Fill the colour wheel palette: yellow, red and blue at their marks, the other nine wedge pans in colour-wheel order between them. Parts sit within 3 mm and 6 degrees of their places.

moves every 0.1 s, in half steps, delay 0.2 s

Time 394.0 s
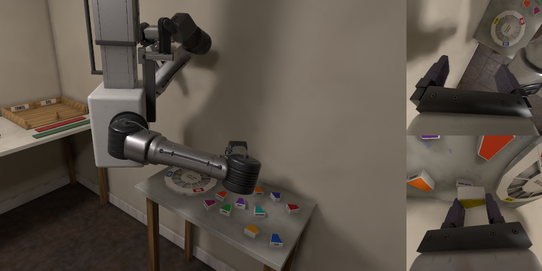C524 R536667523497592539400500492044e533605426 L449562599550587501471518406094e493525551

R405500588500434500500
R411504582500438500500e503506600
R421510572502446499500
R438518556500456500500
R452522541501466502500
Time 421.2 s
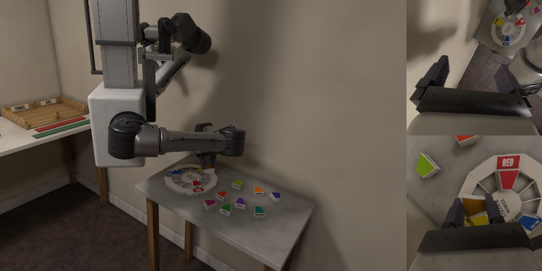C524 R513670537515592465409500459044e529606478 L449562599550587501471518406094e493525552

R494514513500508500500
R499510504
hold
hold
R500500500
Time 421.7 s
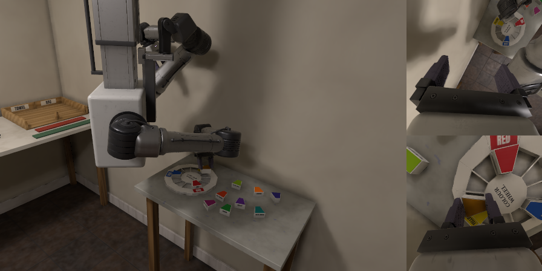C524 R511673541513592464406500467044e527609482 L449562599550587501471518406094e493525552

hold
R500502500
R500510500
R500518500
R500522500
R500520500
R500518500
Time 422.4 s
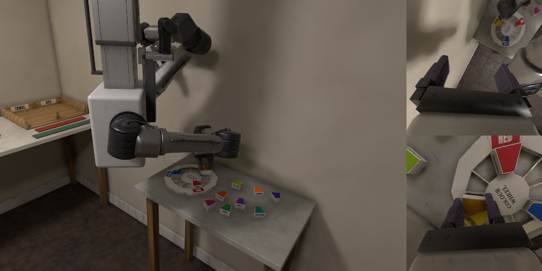C524 R511676541513592464406500466044e527611482 L449562599550587501471518406094e493525552

R500516500
R500514500
R500512500
R500506500
R500502500
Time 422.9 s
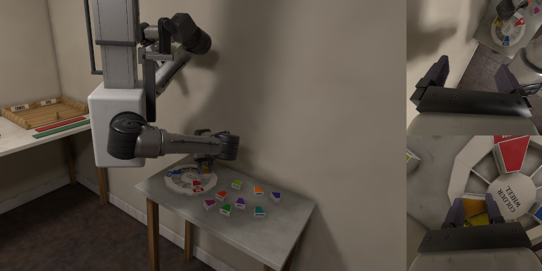C524 R511680541513592464406500466044e526613482 L449562599550587501471518406094e493525552

hold
hold
R500500500500500500515
hold
hold
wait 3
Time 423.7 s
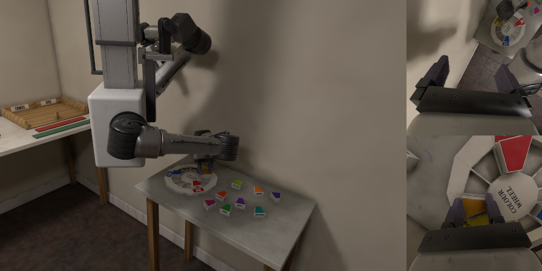C524 R511681541513592464406500466052e526613482 L449562599550587501471518406094e493525552

hold
hold
R500484500
R502466499
R515454495508494499500
R534450487515486499500
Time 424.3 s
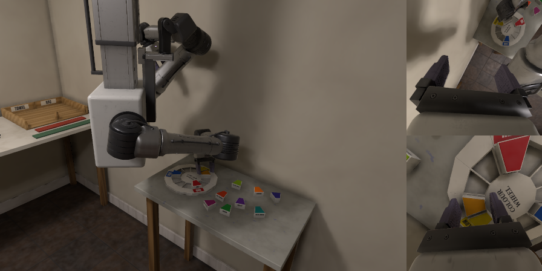C524 R511677541513592464406500466059e527611482 L449562599550587501471518406094e493525552

R561454476525474498500
R586464467532464496500
R608478458534452493500
R621492452530446488500
R626500448522444484500
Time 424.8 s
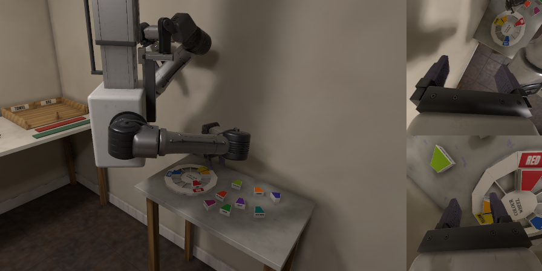C524 R530667534522597491419513443059e534602460 L449562599550587501471518406094e493525552

R625500446513446483500
R627500444503448482500
R628502441492448484500
R628510441482450485500
R624518440474454485500
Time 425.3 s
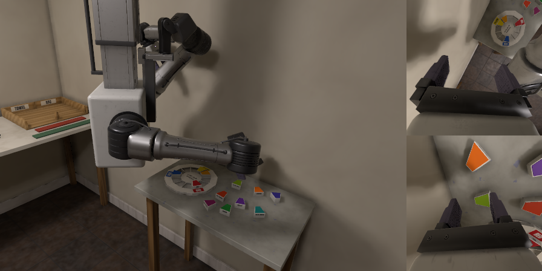C524 R564667520533593514458528413059e536599437 L449562599550587501471518406094e493525552

R608522445468460487500
R590522454468466492500
R567522467473476496500
R544520479480484498500
R523516488487492498500
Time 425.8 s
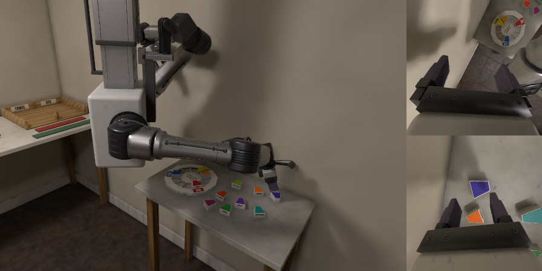C524 R591672506538592503492507401059e536599439 L449562599550587501471518406094e493525552

R511510494493496498500
hold
hold
hold
R500500500
R500502500
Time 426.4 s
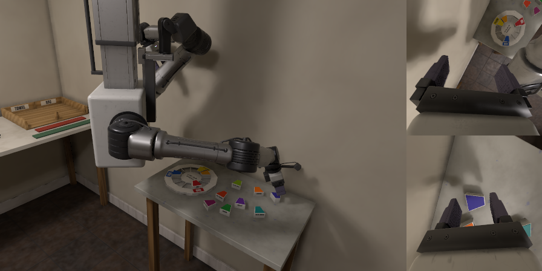C524 R594675505539592499497500400059e536600441 L449562599550587501471518406094e493525552

R500516500
R500530500
R498534501
R500528500498500501479
R500520500
R500512500500500500500
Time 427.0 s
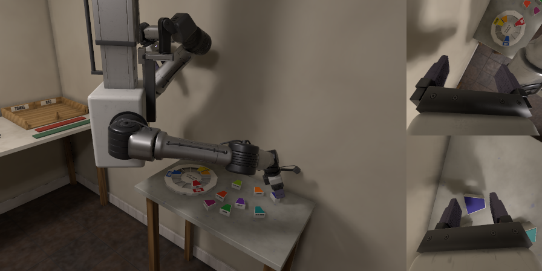C524 R594680505539592499497500400059e535604443 L449562599550587501471518406094e493525552

R500506500
hold
hold
R500484500500500500490
R498468501500500500490
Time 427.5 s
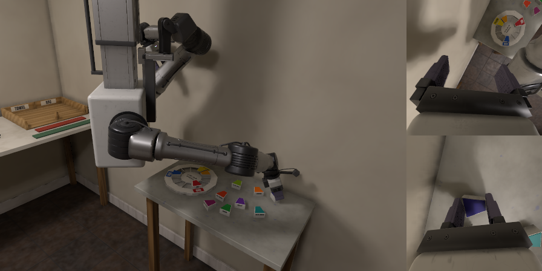C524 R594682505539592499497500400044e535605444 L449562599550587501471518406094e493525552

R494452502500498500490
R484448503500492500500
R461450511500480500500
R436458517500468500500
R401468526500454500500e497458459
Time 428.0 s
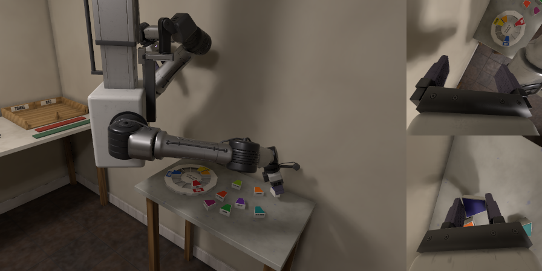C524 R592672505539592500501500400044e536597439 L449562599550587501471518406094e493525552

R378478532501442502500e496462461 Le501496502
R366490534501436502500
R364500534500434500500
R363500537500434500500
R363502537501436502500
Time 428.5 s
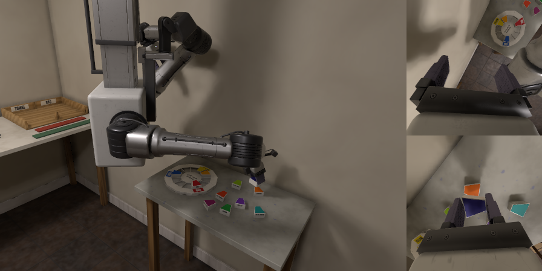C524 R562666513535592519548500412044e535590430 L449562599550587501471518406094e493524552

R362502535501436502500
R361502533498434501500e504492530
R362500535500434500500e504488545
R362500535501434502500
R361500533501434502500
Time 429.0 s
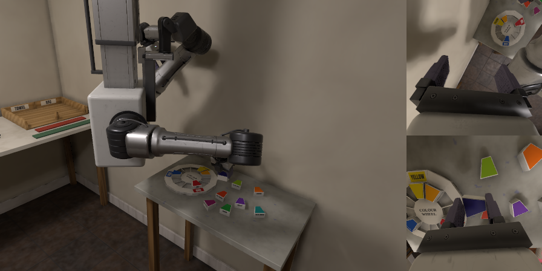C524 R526666521518592535589499454044e535588435 L449562599550587501471518406094e493525552

R363502530500436500500
R371506530500440500500
R386512525500448500500
R409518519500458500500
R433520514501468502500
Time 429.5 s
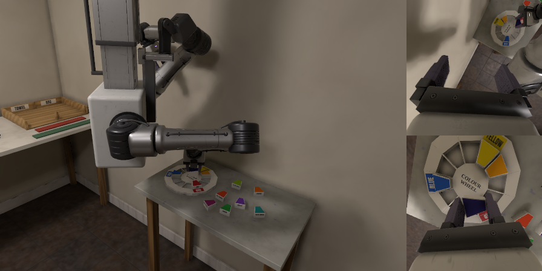C524 R490667529496592539599500510044e536589454 L449562599550587501471518406094e493525552

R454520509499478503500
R472518505500486500500
R487514504
R494510502500498500500
hold
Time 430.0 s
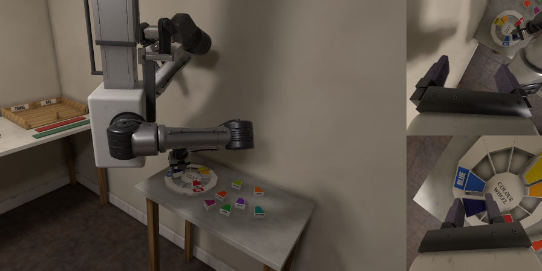C524 R476672532487592537594500533044e534594464 L449562599550587501471518406094e493525552

hold
hold
R502510499
R502520499
R500524500
R500522500
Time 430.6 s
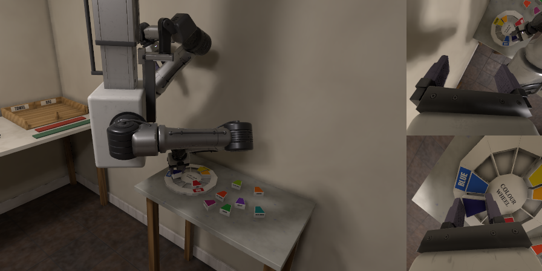C524 R476674532487592537594500533044e534596464 L449562599550587501471518406094e493525552

R500520500
R500516500
R500514500
R500512500
hold
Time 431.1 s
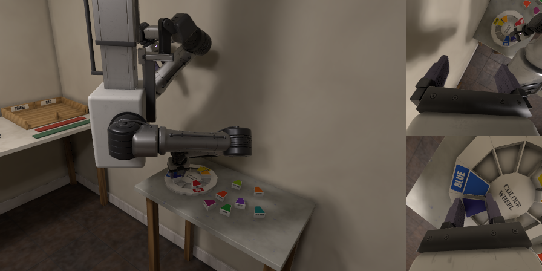C524 R476680532487592537594500533044e534601464 L449562599550587501471518406094e493525552

hold
R500502500500500500515
hold
hold
hold
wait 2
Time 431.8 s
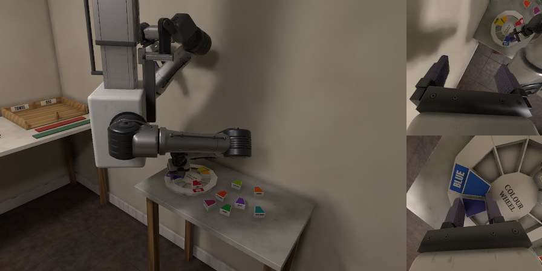C524 R476681532487592537594500533050e534601464 L449562599550587501471518406094e493525552

hold
hold
R500484500
R502466499
R508452493497510499500
R518450486495520497500
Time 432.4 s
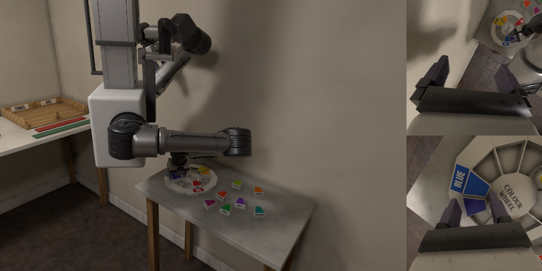C524 R476677532487592537594500533059e534598464 L449562599550587501471518406094e493525552

R533454472492536496500e505466469
R548464461492552496500e506476454
R559480449493568498500
R565494443494576502500
R569500440498578507500
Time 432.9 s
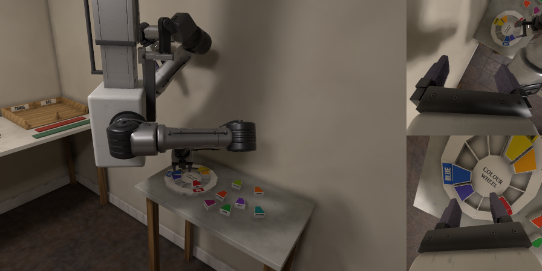C524 R486667524503594533600498495059e536592453 L449562599550587501471518406094e493525552

R569502440501578510500
R569502440503578516500
R567502440502578520500
R564502439502576525500
R563502441504576530500e474502408
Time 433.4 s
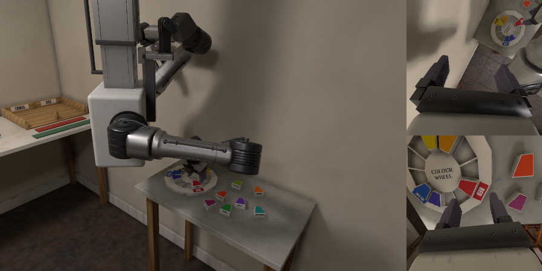C524 R504667508514596526570509429059e534598427 L449562599550587501471518406094e493525552

R562504440501576535500e470502409
R562506440499576540500e468504422
R560514440494574546500
R557518443491572549500
R551520450488564548500
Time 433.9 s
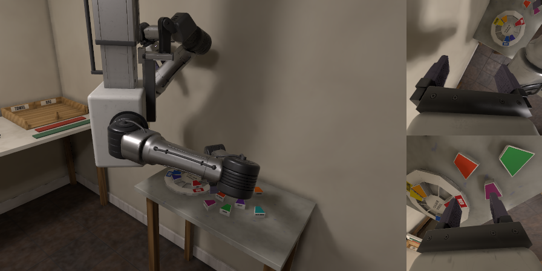C524 R521669492496598520502521402059e526599404 L449562599550587501471518406094e493525552

R541522457489552544500
R529522467490538533500
R518518479491526524500
R511514488494514515500
R506508494496506508500
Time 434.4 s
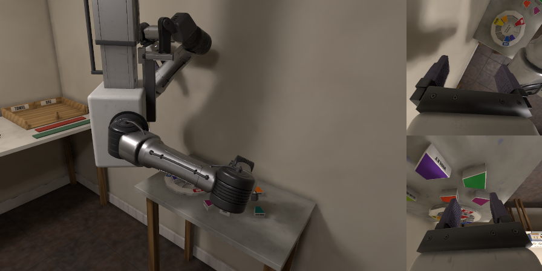C524 R531674481470594518454503411059e523603399 L449562599550587501471518406094e493525552

R501504497
hold
hold
hold
R500516500
R500530500
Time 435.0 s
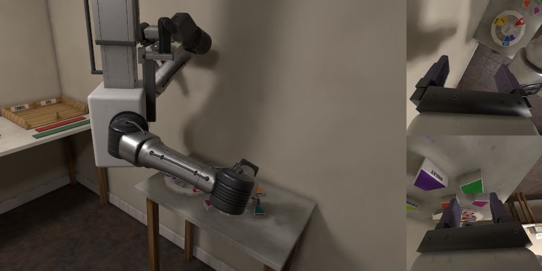C524 R531675481467593518452500412059e523604399 L449562599550587501471518406094e493525552

R498534501
R501528502499500498479
R500520500
R500512500
hold
